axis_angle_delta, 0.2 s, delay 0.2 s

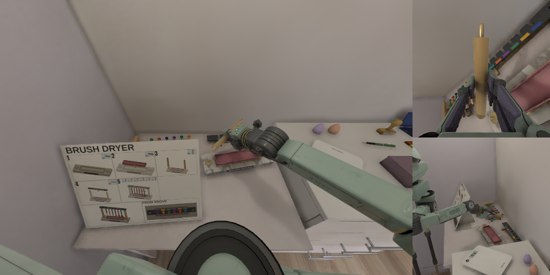R 680 51 143, 63 51 -59, -9 -71 -70, 22. Base. Camera 234 23 563, 68 20 -71, 28 -96 0

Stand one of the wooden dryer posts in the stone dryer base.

position: 0.3 -10.4 1.4; rotation: -0.44 -0.89 -0.09 24.3; gripper: 1.3
base: 0.0 0.0 0.0
